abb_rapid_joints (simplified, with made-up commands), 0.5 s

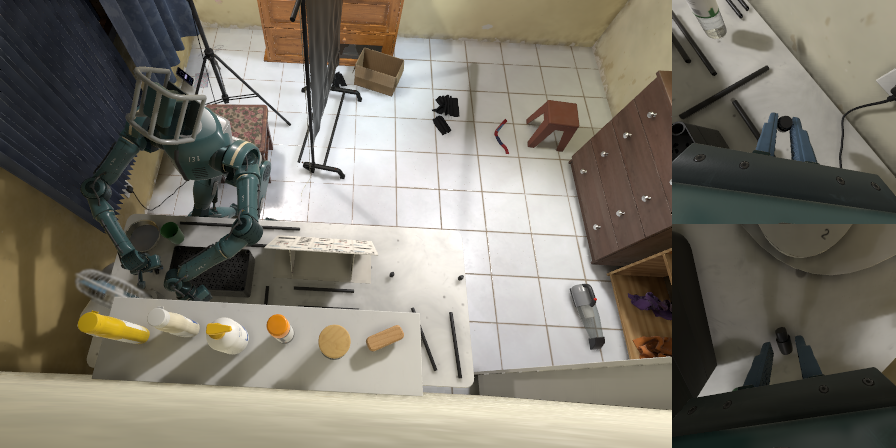R joints 89 5 -106 64 99 -83 15, 508 -24 24, -11 -9 -99, 67 -74 -1, 32. L joints 108 34 -119 79 70 -87 108, 602 339 158, 27 58 -77, 89 -46 -3, 18. Torso joints 282. Base. Camera 642 827 1582, -37 -13 -92, -38 92 2
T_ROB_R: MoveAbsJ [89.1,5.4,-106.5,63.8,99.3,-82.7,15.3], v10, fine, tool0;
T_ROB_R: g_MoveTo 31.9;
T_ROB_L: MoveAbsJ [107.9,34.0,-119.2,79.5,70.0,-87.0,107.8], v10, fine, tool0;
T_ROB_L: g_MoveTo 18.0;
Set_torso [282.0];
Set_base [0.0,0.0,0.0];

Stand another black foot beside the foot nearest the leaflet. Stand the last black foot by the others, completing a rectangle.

T_ROB_R: MoveAbsJ [88.4,5.3,-106.8,63.8,98.4,-81.7,15.6], v20, fine, tool0;
T_ROB_R: g_MoveTo 0.0;
T_ROB_L: g_MoveTo 0.0;
